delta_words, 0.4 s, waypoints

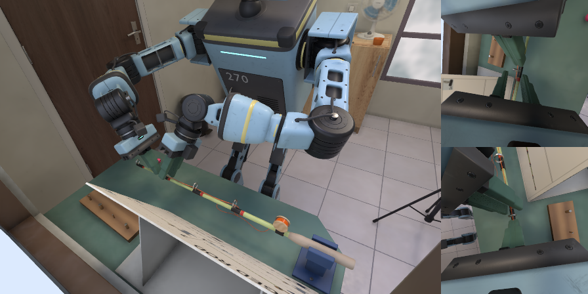R -208 457 495, 39 89 -24, -53 0 -85, 0. L -173 454 475, -50 83 -27, 47 51 72, 28. Base. Camera 562, -3 61 79, 100 5 0

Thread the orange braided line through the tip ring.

R left 24 up 3 away 16 tipaway 1 tipleft 1 L left 24 up 1 away 16 B500500500
